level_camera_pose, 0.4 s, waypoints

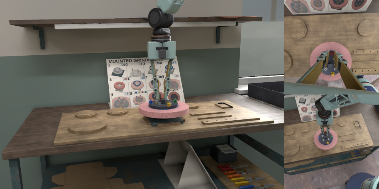R 83 259 1195, 0 100 -1, 100 0 3, 21. Base. Camera 381, -1 21 98, 100 3 0
R521565549500600499600500503021 B500500500

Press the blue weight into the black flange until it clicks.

R521565549500600500600500504000
